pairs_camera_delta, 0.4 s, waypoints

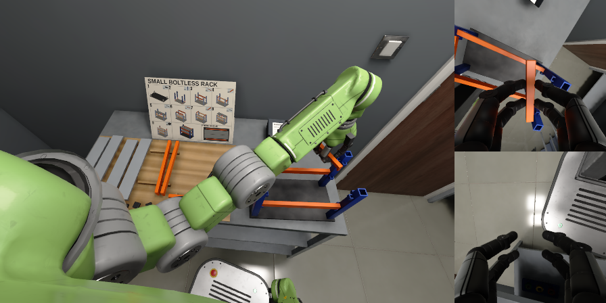R 250 659 888, 19 63 76, -98 9 17, 40, tips 18 -28 147, 18 28 147, -18 28 147, -18 -28 147. L 324 5 627, 20 56 81, 91 -41 6, 10, tips 18 13 146, 18 -14 146, -18 -14 147, -18 13 146. Base. Head 20 55. Camera 1622, 0 -57 -82

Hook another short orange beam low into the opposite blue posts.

R: position x=+0 y=+0 z=+0 rotation rx=-0.1 ry=+0.0 rz=+0.0 grip=+1 thumb thumb_x=+0 thumb_y=+0 thumb_z=+1 index index_x=+0 index_y=+0 index_z=+0 middle middle_x=+0 middle_y=+0 middle_z=+0 ring ring_x=+0 ring_y=+0 ring_z=+0 | L: position x=+50 y=+44 z=-15 rotation rx=+4.2 ry=+14.5 rz=+17.3 grip=-10 thumb thumb_x=+0 thumb_y=-5 thumb_z=-2 index index_x=+0 index_y=+7 index_z=-3 middle middle_x=+0 middle_y=+5 middle_z=-2 ring ring_x=+0 ring_y=-6 ring_z=-2 | base forward=+0 left=+0 turn_left=+0.0
